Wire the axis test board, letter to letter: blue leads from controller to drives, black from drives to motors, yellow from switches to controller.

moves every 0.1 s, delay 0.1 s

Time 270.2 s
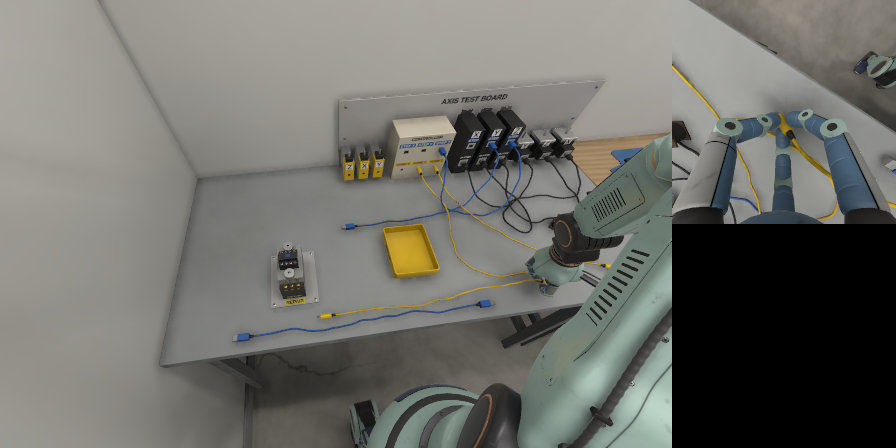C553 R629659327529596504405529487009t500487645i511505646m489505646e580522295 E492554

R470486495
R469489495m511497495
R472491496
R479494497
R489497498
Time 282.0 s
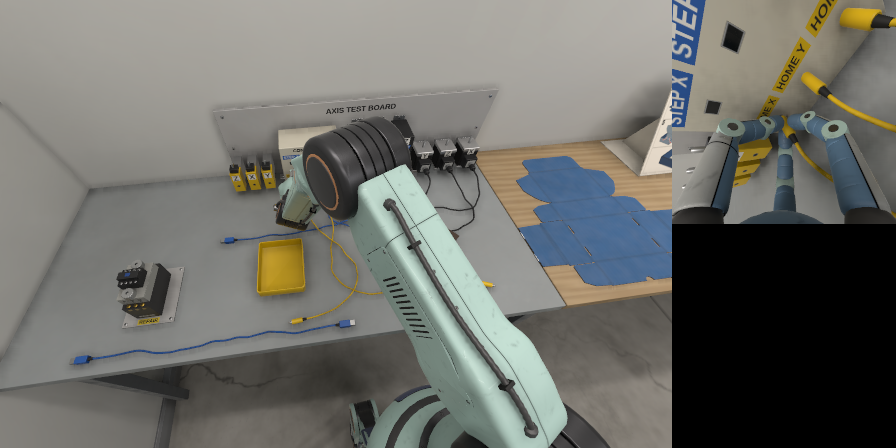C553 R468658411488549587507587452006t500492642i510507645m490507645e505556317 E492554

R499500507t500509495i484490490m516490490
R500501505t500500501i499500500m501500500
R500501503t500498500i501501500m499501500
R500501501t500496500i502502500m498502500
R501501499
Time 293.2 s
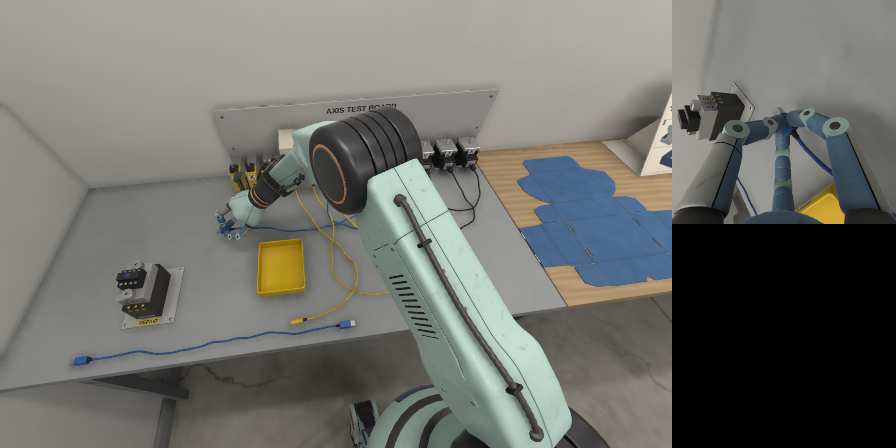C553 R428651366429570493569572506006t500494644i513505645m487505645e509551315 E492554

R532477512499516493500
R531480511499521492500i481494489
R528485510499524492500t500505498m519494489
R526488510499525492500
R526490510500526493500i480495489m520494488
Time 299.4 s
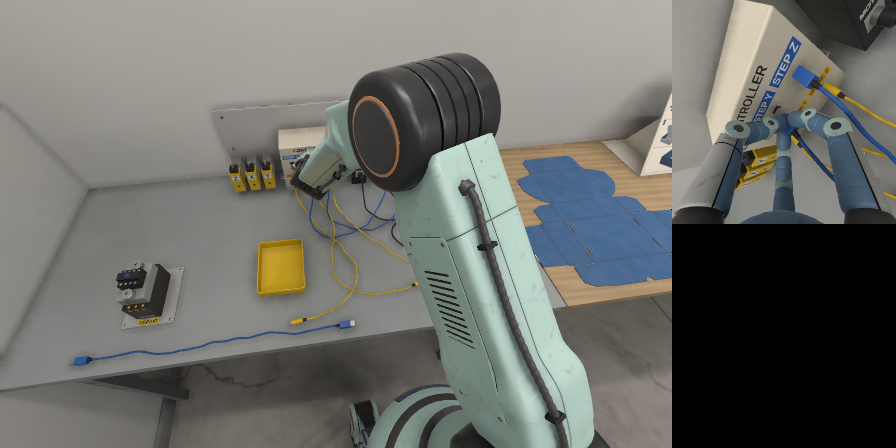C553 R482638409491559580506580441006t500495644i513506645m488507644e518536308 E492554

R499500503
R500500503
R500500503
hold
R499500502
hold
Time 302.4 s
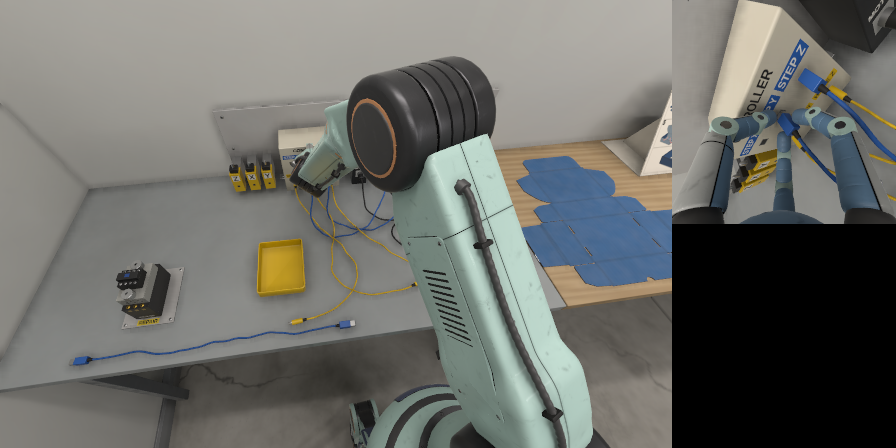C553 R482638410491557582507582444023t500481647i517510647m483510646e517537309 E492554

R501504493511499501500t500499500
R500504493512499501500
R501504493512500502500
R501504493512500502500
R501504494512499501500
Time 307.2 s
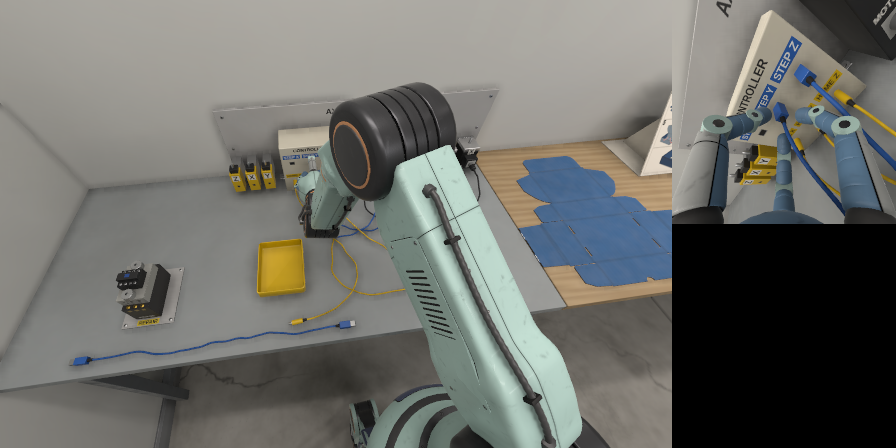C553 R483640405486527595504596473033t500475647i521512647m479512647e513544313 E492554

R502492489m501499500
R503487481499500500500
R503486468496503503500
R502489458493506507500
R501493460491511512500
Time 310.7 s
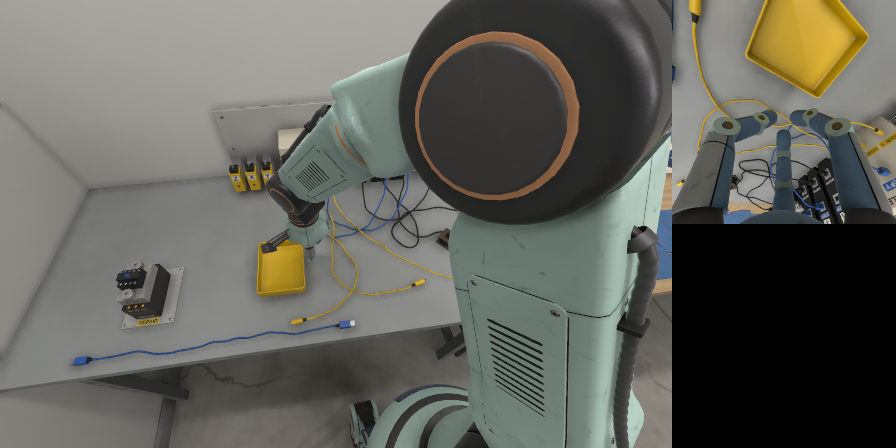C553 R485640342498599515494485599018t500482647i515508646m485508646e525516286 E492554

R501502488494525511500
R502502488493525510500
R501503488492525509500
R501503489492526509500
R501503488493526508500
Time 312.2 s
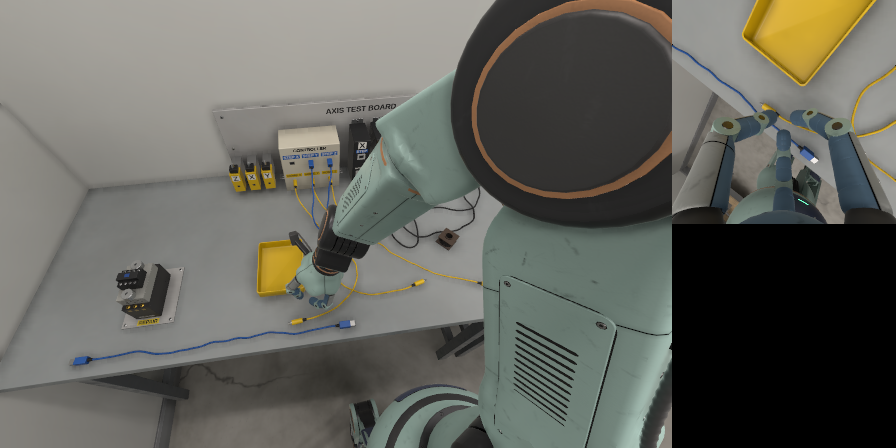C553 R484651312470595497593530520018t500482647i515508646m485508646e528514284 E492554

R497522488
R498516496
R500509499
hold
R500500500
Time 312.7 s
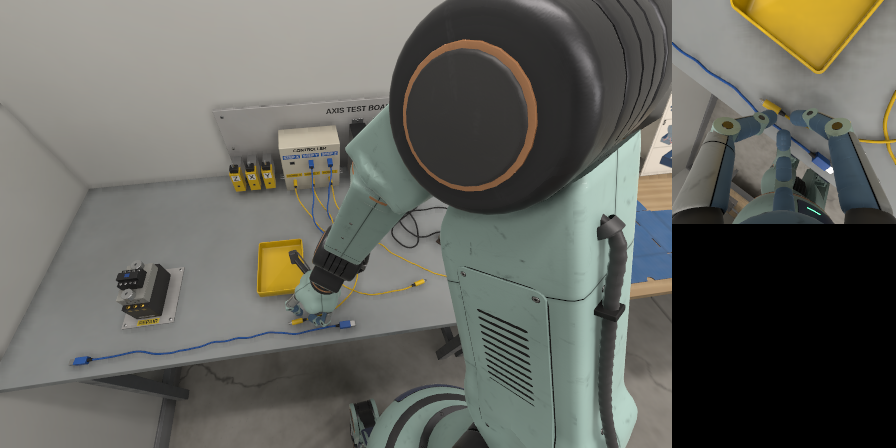C553 R483659309471595494593530520018t500482647i515508646m485508646e523518289 E492554

hold
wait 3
R494503496499499500500
R488507493499498500500
R487510494500497499500
R490510496500497499500
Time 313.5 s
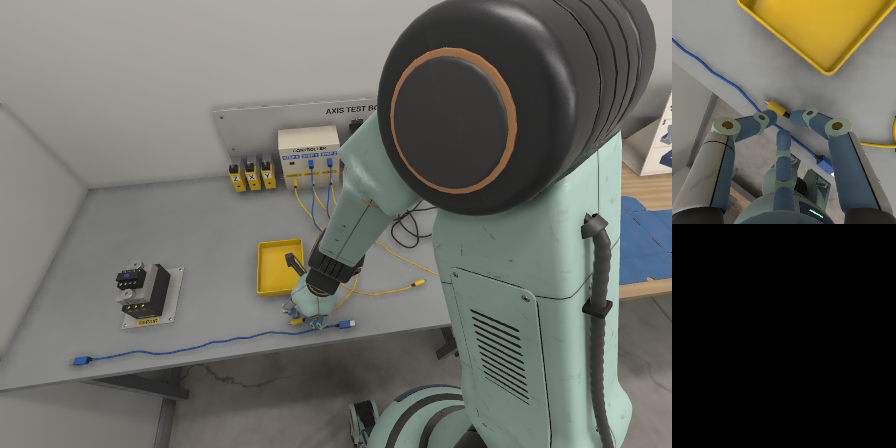C553 R480661307471596493593530522018t500482647i515508646m485508646e519520290 E492554

R494509498
R497508499
R498507499
R499505500
R500503500
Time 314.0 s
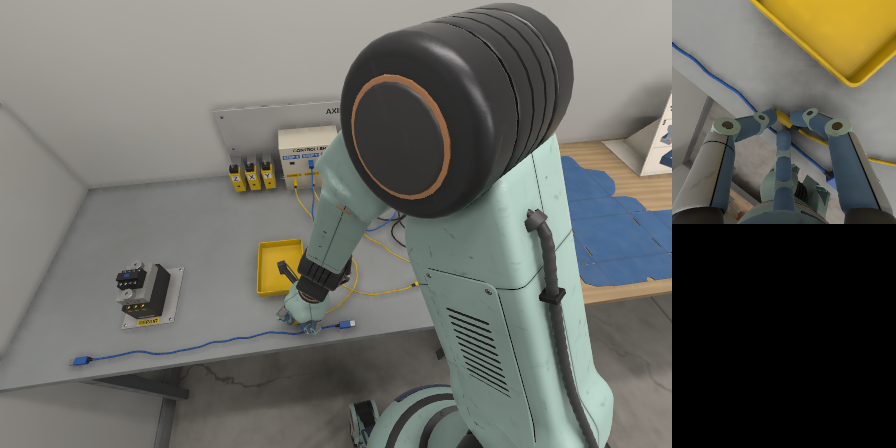C553 R477665306472596492593529524018t500482647i515508646m485508646e516523292 E492554

hold
hold
R499501500
R497502500
R496502499
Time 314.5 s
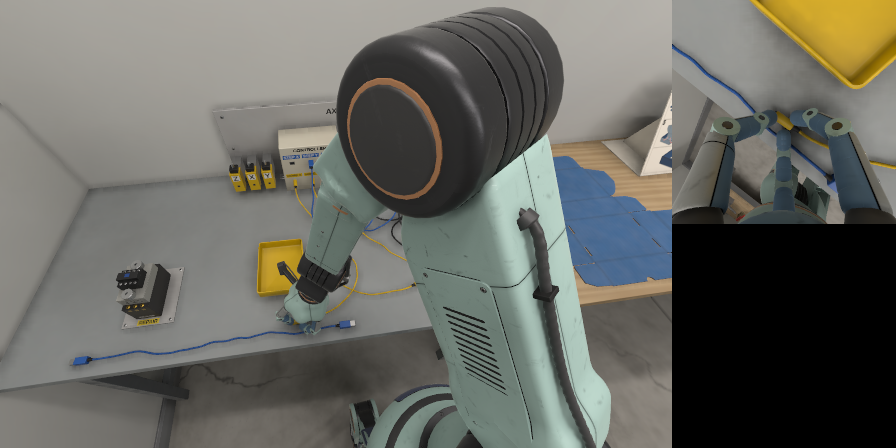C553 R477666306472596492593529524018t500483646i515508646m485508646e515524292 E492554

R497502499
R497502499
Ri497498500m504498500
R498501500
R497501500i497498500
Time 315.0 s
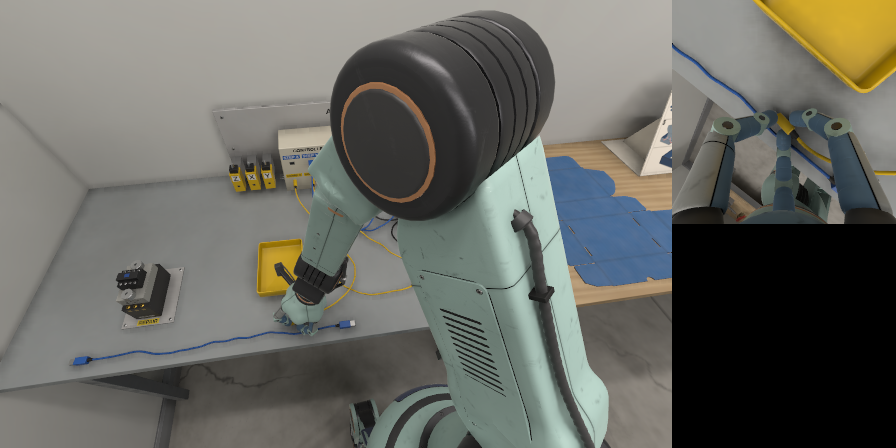C553 R476666305472596493593529524015t500483646i513507646m487507646e515524292 E492554

R497501499i500501500m500501500
Rt500503499i496498498m504498498
R498501500t500507497i492496496m508496496
hold
Ri492495496m508495496
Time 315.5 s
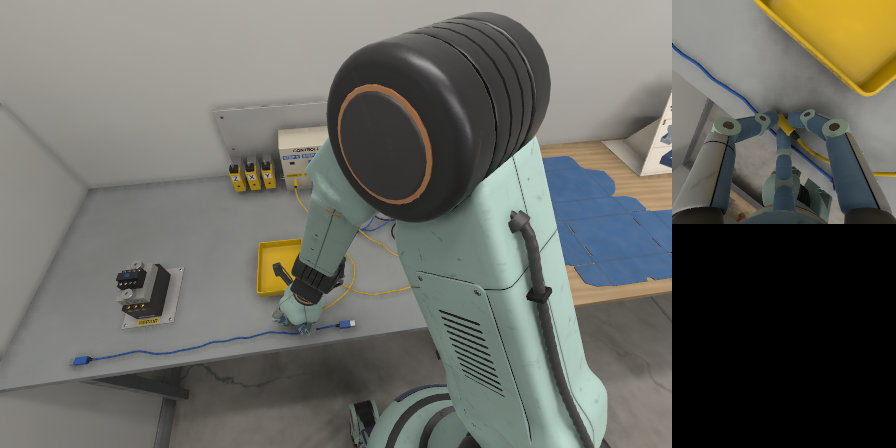C553 R475666305472596492593529524012t500485645i512507646m489507646e514524292 E492554

Ri492494495m509495495
R499499500
R499496500
R500494500
R501493500i492498496m507497496
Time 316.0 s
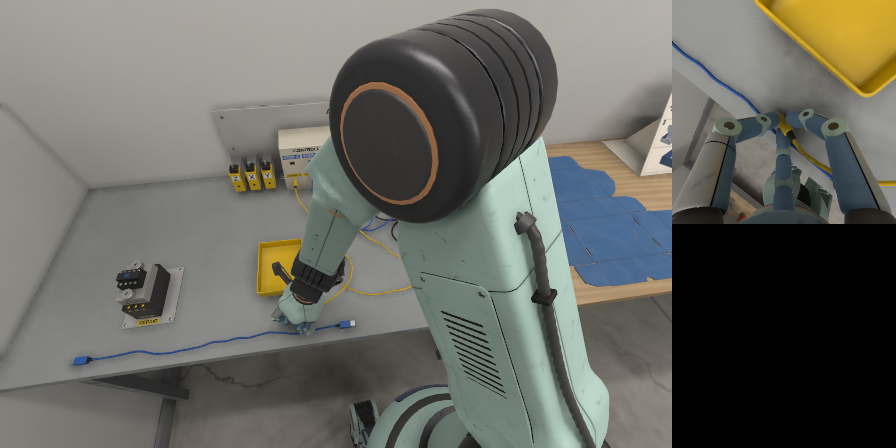C553 R475665305472596492593529524010t500486645i512505645m490505645e515523291 E492554

R500490500i491498496
R499487500
R500485500
R500484500m508497496
R500486500
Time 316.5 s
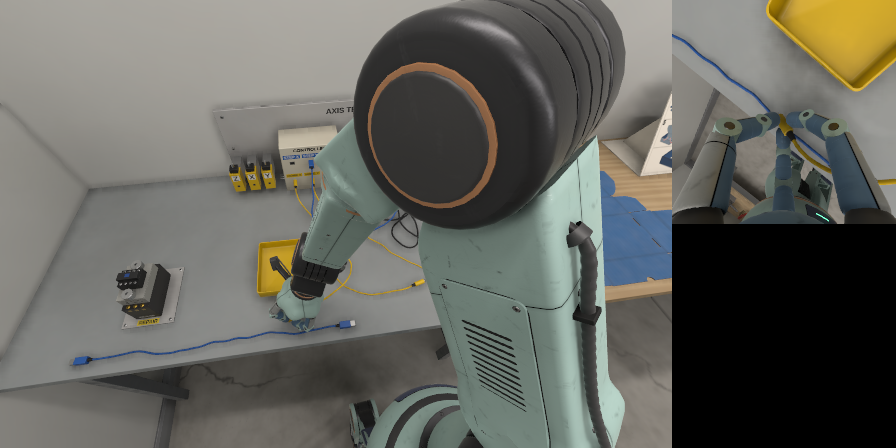C553 R475657305472596492593529524009t500486645i511505645m489505645e519518286 E492554

R500490500
R500495500
Ri491498496
hold
hold
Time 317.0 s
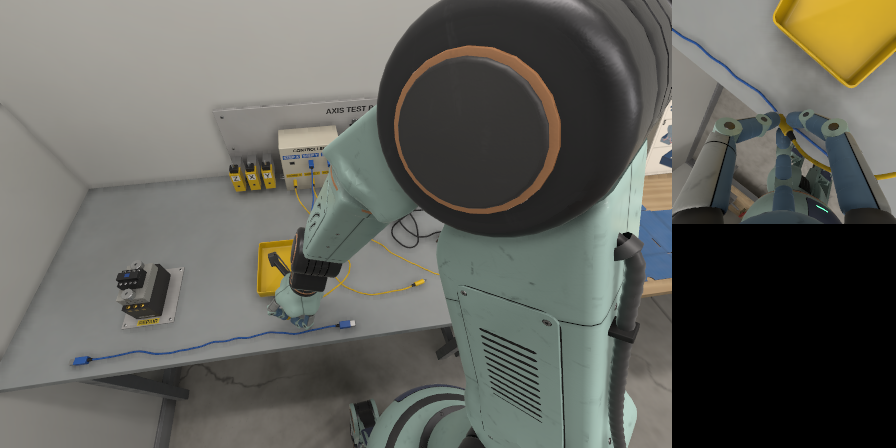C553 R475655305472596492593529524009t500486645i511506645m489505645e521517284 E492554

R503489503501500501500t500507497i487495493m513494493
R507476507503502503500t500510495i484493491m516493491
R511464511506505505500
R514456513509508506500
R516450516511512508500i484494491
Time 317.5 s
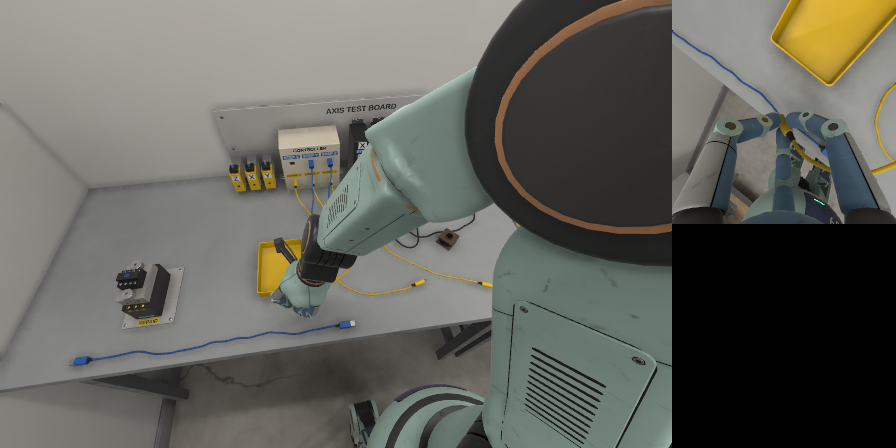C553 R479640310465594503592533520008t500488644i510505645m490505645e534508273 E492554

R517449517512516509500
R520453520512519509500t500508496
R522459523512521509500m516493491
R524466526510523509500
R525475528508524508500
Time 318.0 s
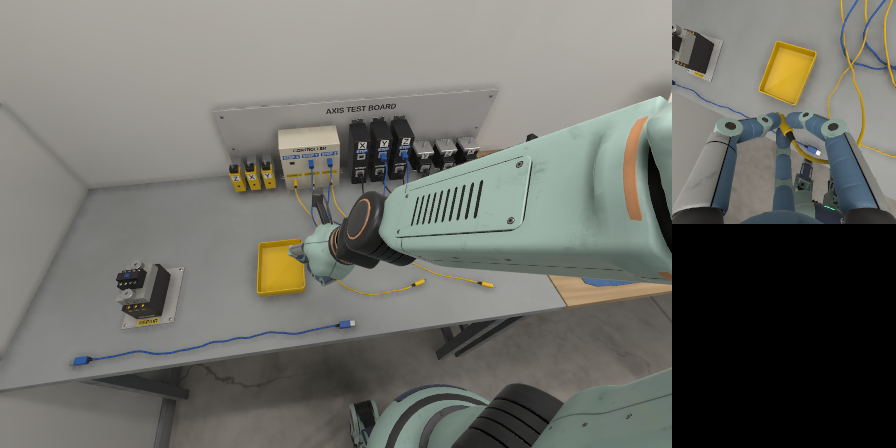C553 R490615323457582537588548495008t500488644i510505645m490505645e553502249 E492554

R527485533505526506500
R526494537503526505500
R514499544503525506500
R499501551503523506500i483494491m517494490
R478503548503518507500
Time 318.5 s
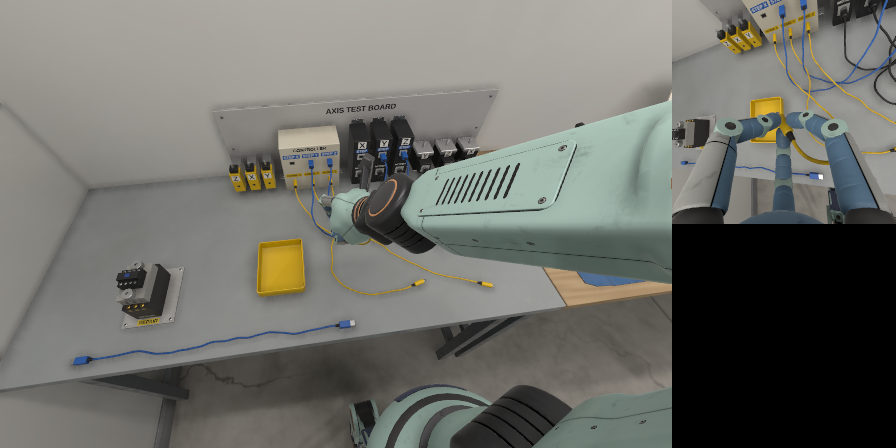C553 R499610345470575560571559461008t500488644i510505645m490505645e550503254 E492554

R461503542504514509500
R451503534504512510500
R447504529504511510500
R446511527503511510500i483495490
R447518526503511510500
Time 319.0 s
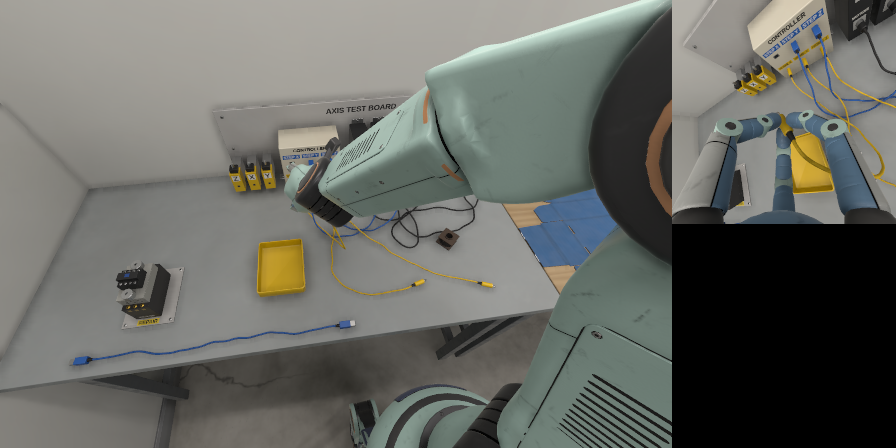C553 R475612365474566570548572450008t500488644i510506645m490505645e533509275 E492554

R449527525503512510500m517494490
R454534523502513509500
R458543520502513508500
R462547517502512507500
R466550517502510506500
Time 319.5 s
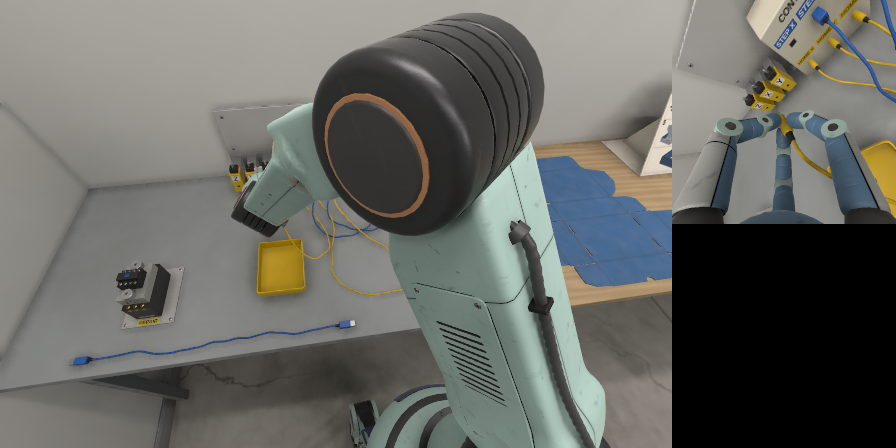C553 R452632377482560578523580444008t500488644i510506645m490505645e507528292 E492554

R470550518502508505500
R472549522503507504500t500507497m518495490
R475544526503505504500i483495490
R481534528503503504500
R486524528503502503500i482495490
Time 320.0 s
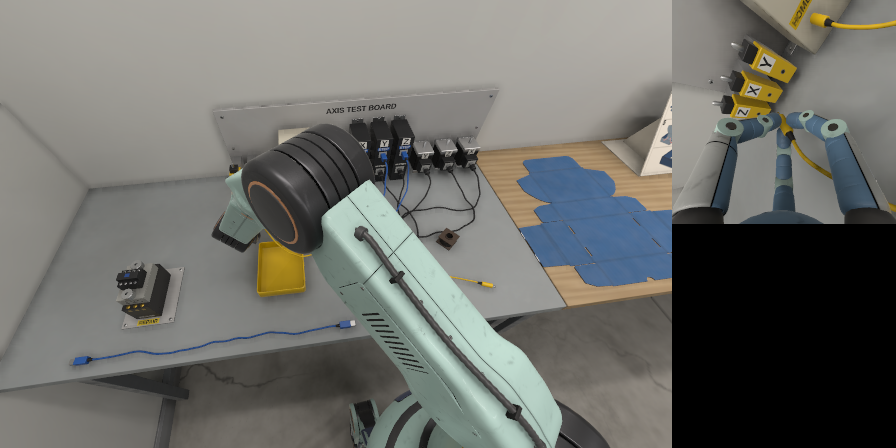C553 R440654391488555583509584446008t500488645i510506645m490506645e491554303 E492554

R491515523
R494509517
R497504509
hold
hold
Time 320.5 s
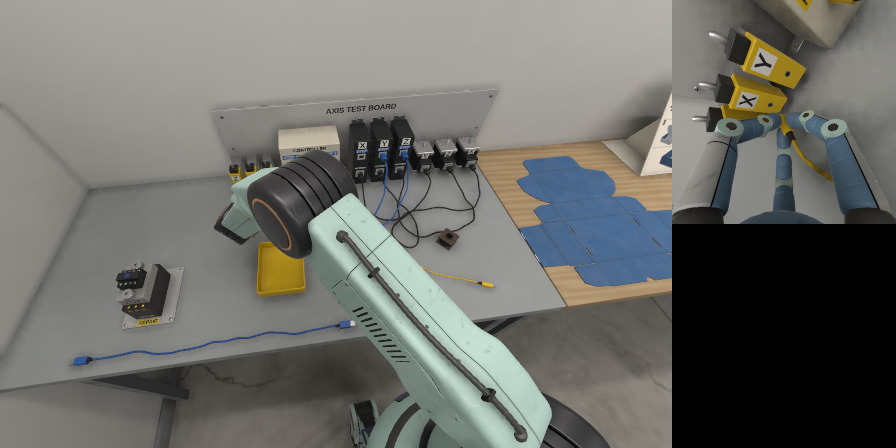C553 R437658399488554584508584447008t500488645i510506645m490506645e490562307 E492554

hold
hold
Rt500506497
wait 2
R499501505504500500500i482495489
R498501509507500500500
R498501509
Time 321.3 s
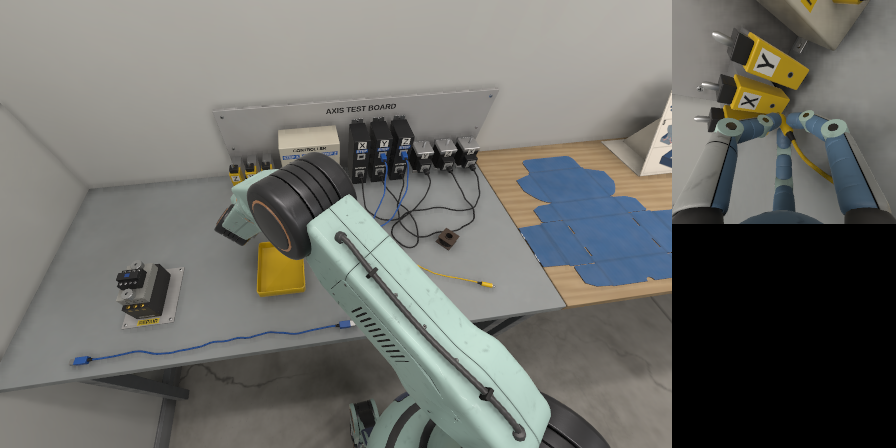C553 R437659401488549586508587451008t500488645i510506645m490506645e489564307 E492554

R499499506
R500500504
R500500503
R499500503
R499500503
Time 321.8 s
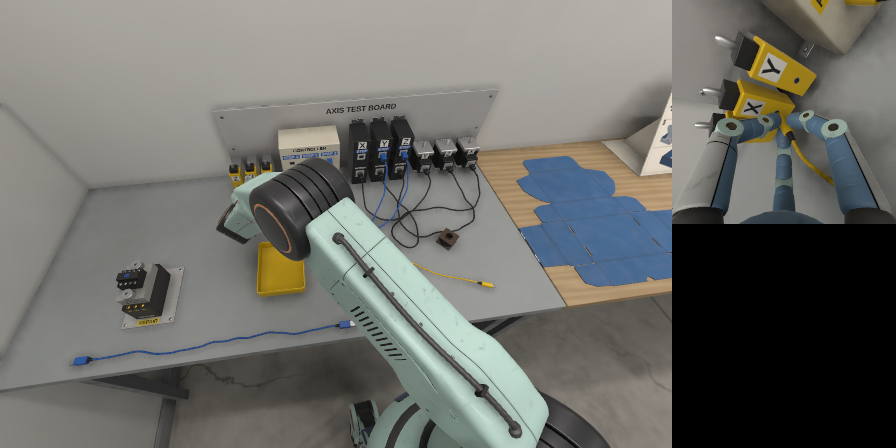C553 R436658403488548587508588452008t500488645i510506645m490506645e489566308 E492554

R499500503
R499500504i482495490
Rm518495490
Rt500505498
hold
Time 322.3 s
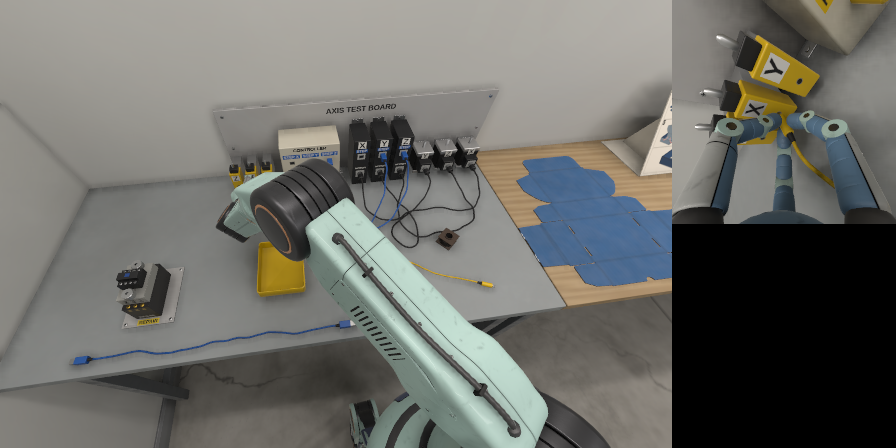C553 R436658404488548587508588452008t500488644i510507645m490506645e489567309 E492554

hold
Rt500512493i474489482m527489481
R500501503t500517489i469486475m532486474
Rt500517489i468486474m532486473
R500500504t500516490m532486473
R500500505t500516491
R500500505t500515491m532486474
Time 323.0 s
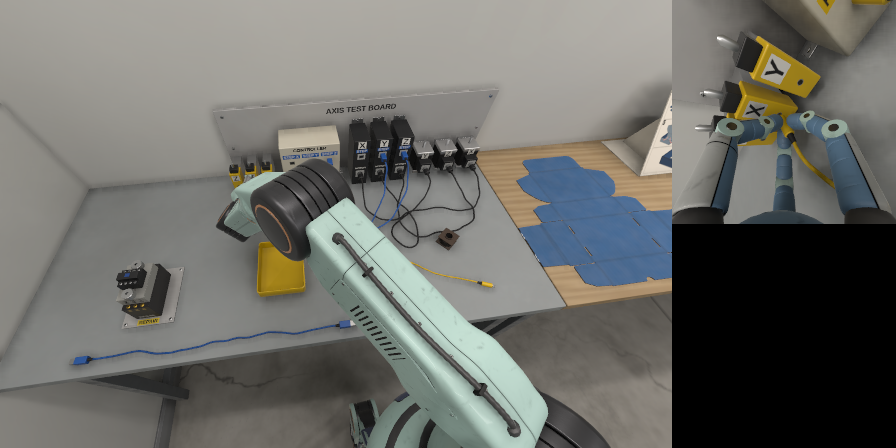C553 R436658405488548587508588452006t500490643i509507644m490506645e489567309 E492554

R499501505m531486475
Rt500511494i475488483m525489483
R500500503t500504498i491496495m509496495
Rt500499500i501500500m499500500
R500501502t500497500i502501500m498501500
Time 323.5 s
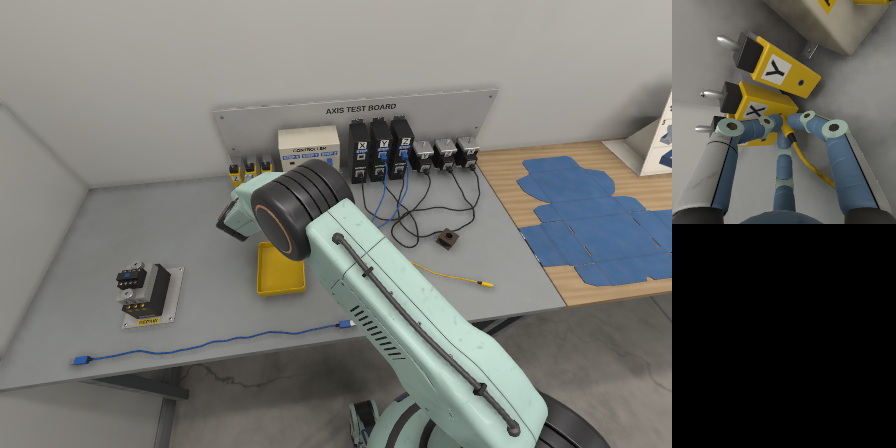C553 R436658405488548587508588452009t500490643i511508645m489507645e489567309 E492554

R500501501i502501500
R501501499
Rt500499500
R500499499
hold
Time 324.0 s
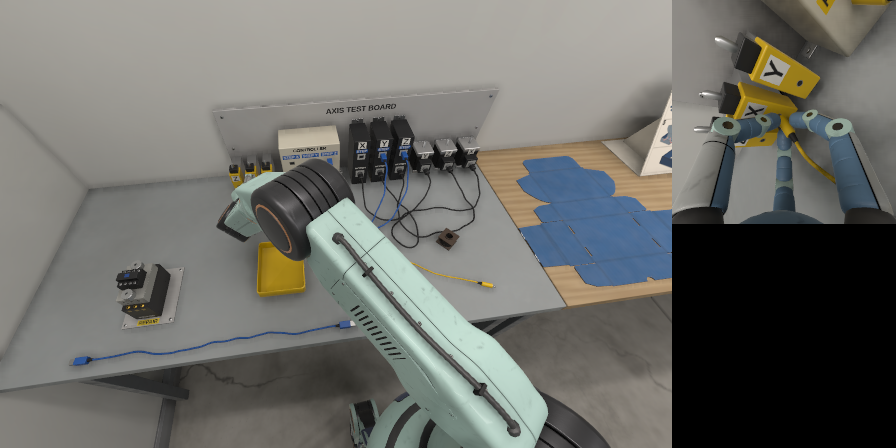C553 R436658405488548587508588452013t500487643i513509645m487508645e489567309 E492554

Rt500501500
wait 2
R501501497
R501502494
R501502493500500501500
R501502493t500494503i499498501m501499501
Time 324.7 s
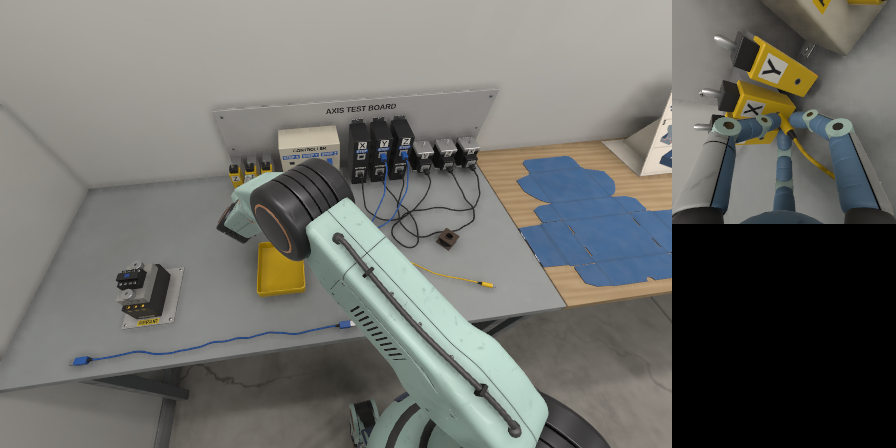C553 R436659403488548587507588452013t500487643i513509645m488508645e489566308 E492554

R501502493
R501502493m502498501
Ri497498501m503498501
Rm503498500
Ri496498500m504497500
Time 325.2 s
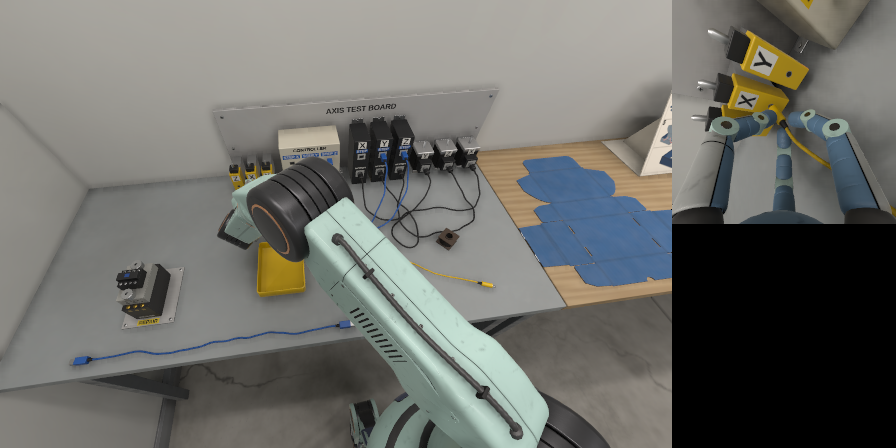C553 R437660400488548587507588452013t500482646i511507647m490506647e489565307 E492554

Ri495497500m505497500
R501500500498500500500
R500498500495500499500t500503499i495497497m505497497
R500497501494500499500t500512495i485491489m516491489
R500497501495500499500t500520489i476486479m524486479
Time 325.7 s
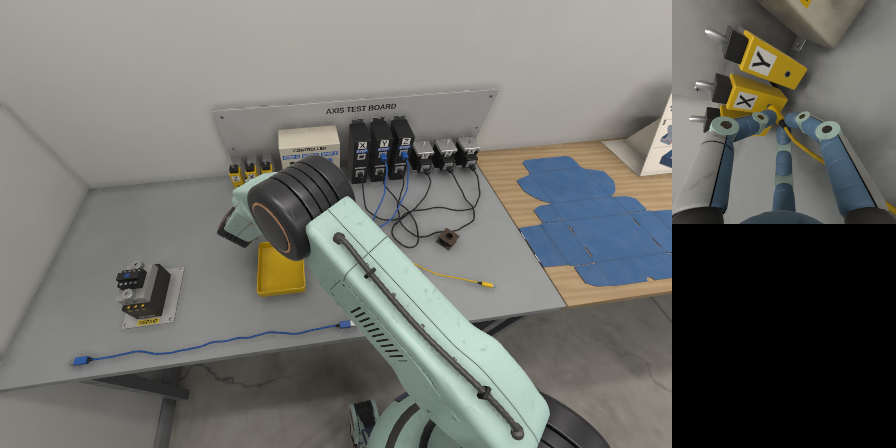C553 R437659400488552584508585448007t500482646i508504647m493504647e489563307 E492554

R500499502t500523487i473485477m527485476
R499501503499500500500i474485479m526485478
R499502504
R500502505
R500502507t500521489
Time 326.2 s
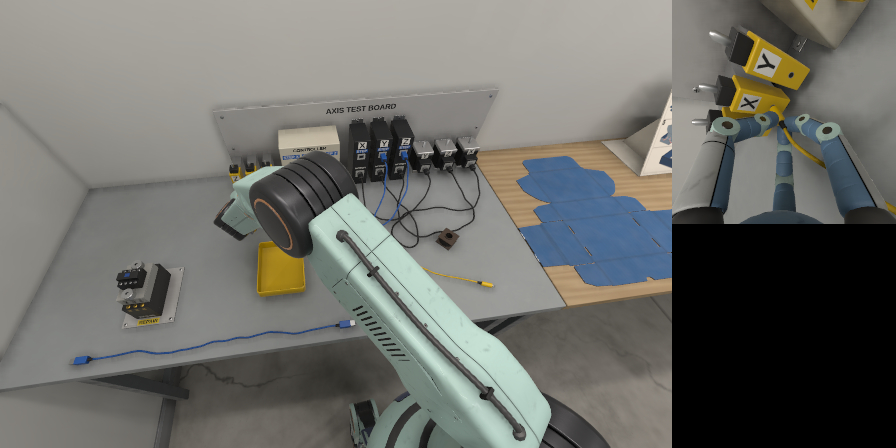C553 R436658401488555583508584446003t500485645i505505645m496503645e490563308 E492554

R500503508
R500503509
R500503510
R500503511
R499502512
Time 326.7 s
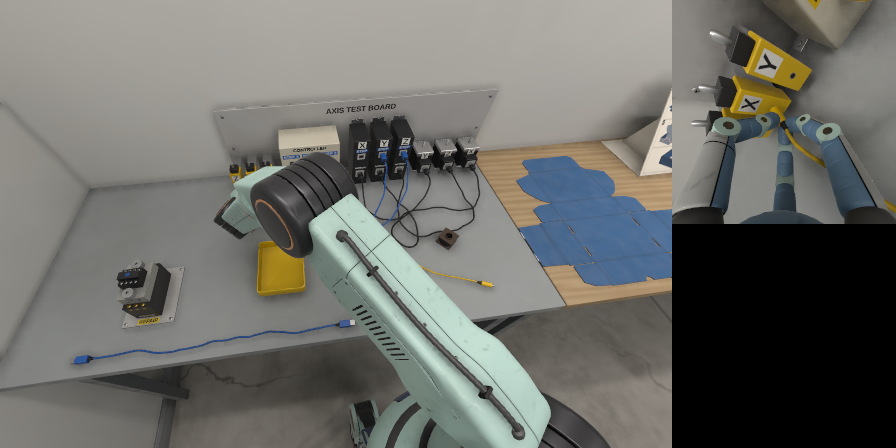C553 R436658402488555583508584446003t500486644i505507645m496504645e490564309 E492554

hold
hold
R501502508
hold
Rt500518490i476482478m525483479
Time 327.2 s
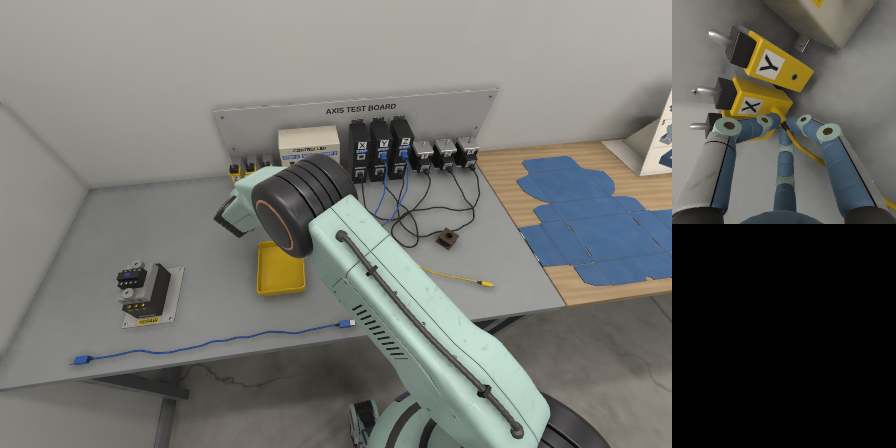C553 R436659403488555583508584446004t500487644i504508646m496506645e490564309 E492554

R501501506t500512494i484486486m516487486
R501501504t500501500i499496496m500496497
R502502502t500493503i511503501m488503501
R502502501t500492503i513504501m486504502
R501501499t500492503i514503502m486504502
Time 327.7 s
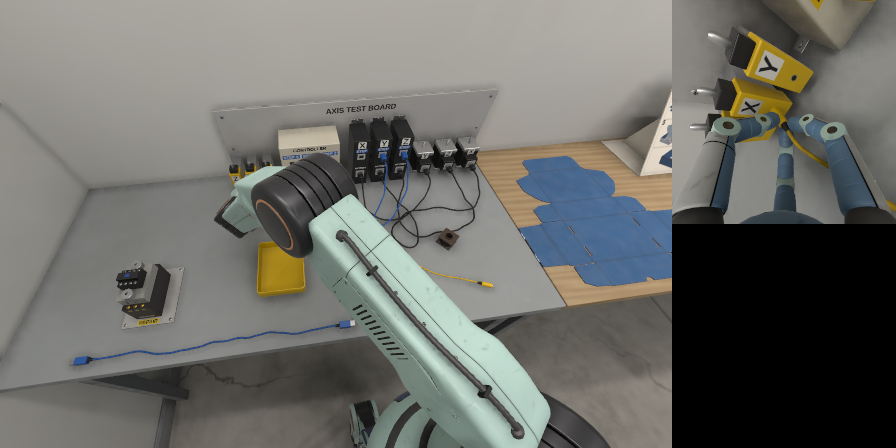C553 R436659403488555583508584446016t500482646i512510646m487508646e490564308 E492554

R500500497t500495501i508501501m493503501
R500499496t500498500i503499500m499501500
R501497495t500501500i500499500
R503492489i499499500
R506487482499500500500t500502500
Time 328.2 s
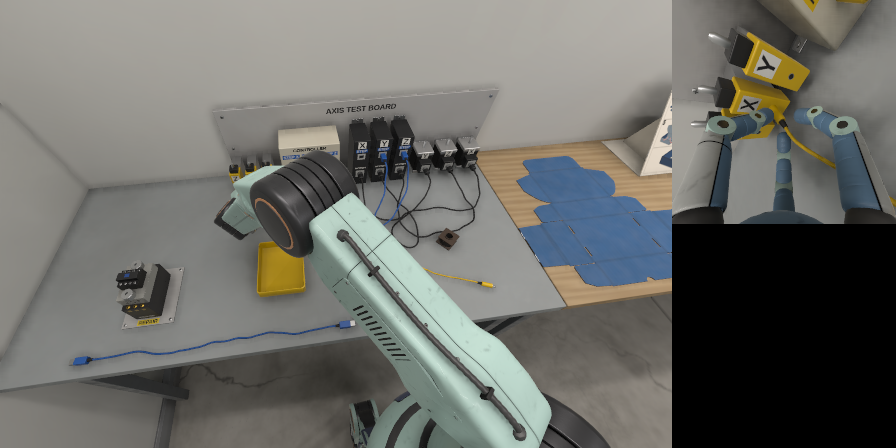C553 R437657399488555583508583445027t500479647i519511647m482510647e490561307 E492554

R515482475497500498500
R526482469495501497500
R536485466493504497500
R544488465490508498500t500501500i499500500m501500500
R549491465488514501500t500507497i492495496m508496496
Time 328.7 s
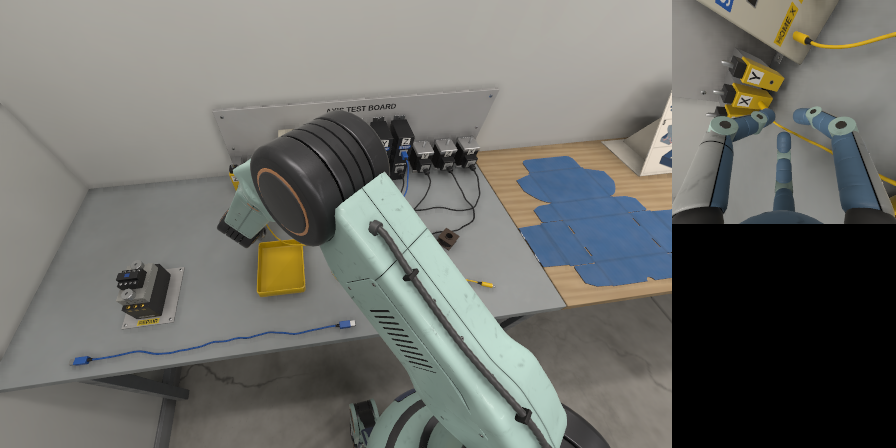C553 R452649382494564577507577437025t500480647i518510647m482510647e498541299 E492554

R552494467488518503500t500503500i497499500m503498500
R552495468488521504500t500509496i490494495m510494495
R551496469488523505500t500498501i502501502m498501502
R553496468488525505500
R552496469488525506500
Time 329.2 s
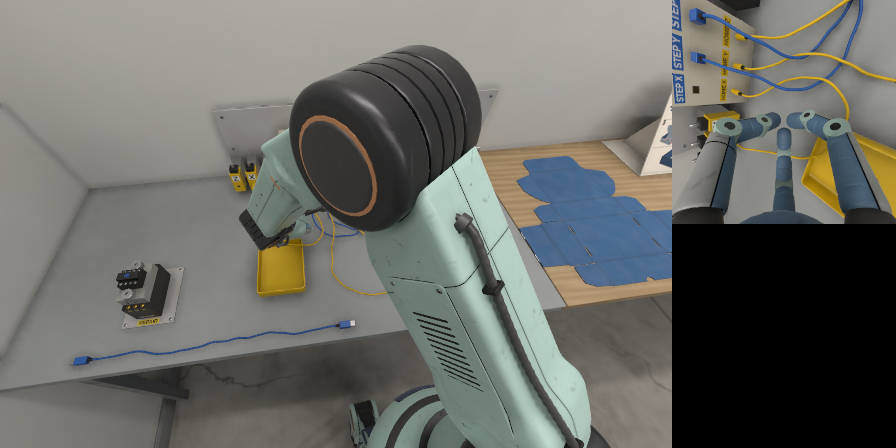C553 R480647364514579560474561426015t500484646i513508646m487508646e510527293 E492554

R551496469489526506500i502501501m498501501
R549497471490526506500
R547497472490525506500
R545497473491526506500
R544496473492527507500
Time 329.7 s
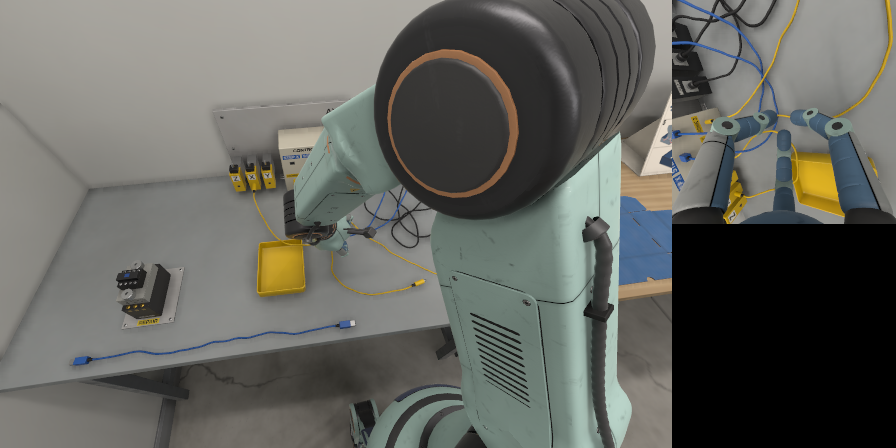C553 R507645348525590535434543438019t500482646i515509647m485509646e524517287 E492554

R543497474492526506500
R546497473493526505500
R549496472494526504500
R549496470495523503500
R547497471495518501500
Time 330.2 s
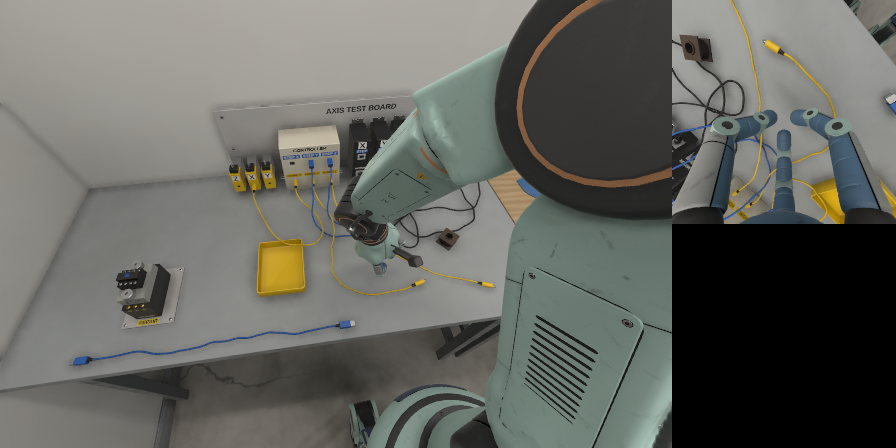C553 R533643332527596512409529472019t500482646i515509647m485509646e537510281 E492554

R540497475496512499500
R533498480498507499500
R525498485
R518498489500501499500
R509499494
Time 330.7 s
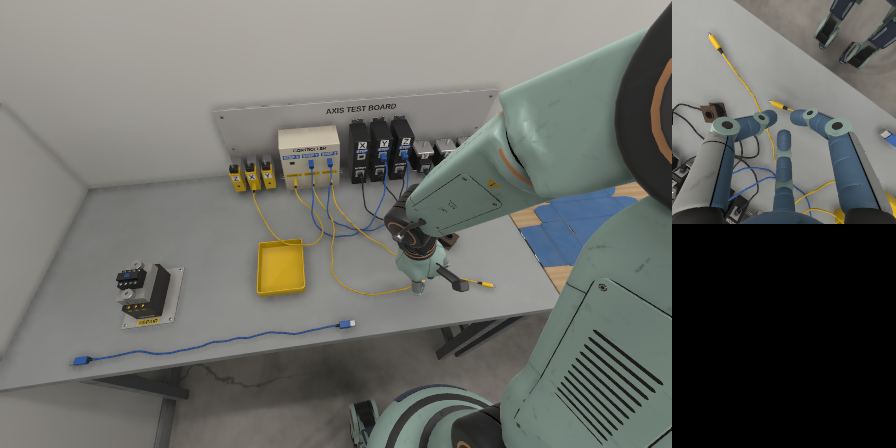C553 R549642321528596506406529483019t500482646i515509647m485509646e544507274 E492554

R502500499
hold
hold
hold
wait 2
R500507503500499500500
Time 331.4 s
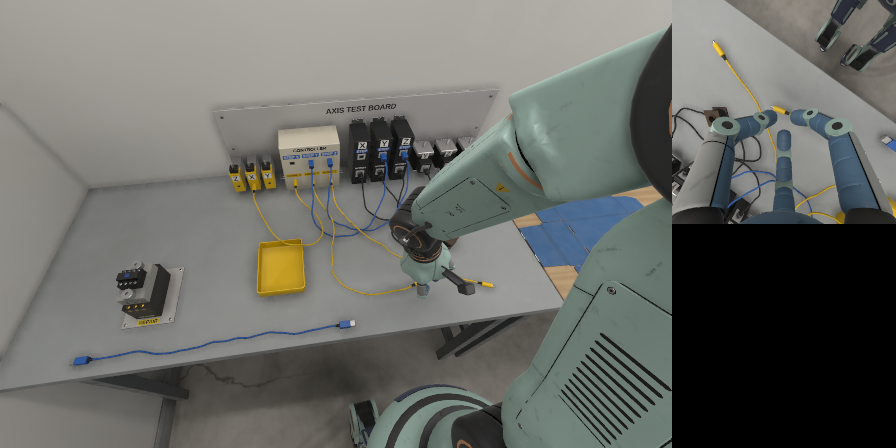C553 R550642321529596506406529483019t500482646i515509647m485509646e544507274 E492554

R499515507500497500500
R497522511500492500500
R497526514500488500500
R497526514500487500500
R497523512500489500500
